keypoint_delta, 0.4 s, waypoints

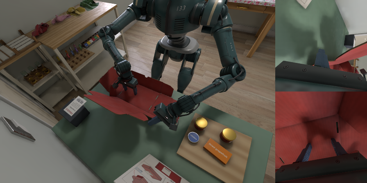R -139 689 522, 0 100 -1, -84 0 54, 66. L -23 657 285, -76 64 -9, -62 -67 41, 0. Base. Camera 704, -11 80 59, 99 14 0

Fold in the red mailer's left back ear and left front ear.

R499517500504500499496499504 L512464537530535517540535511 B500500500
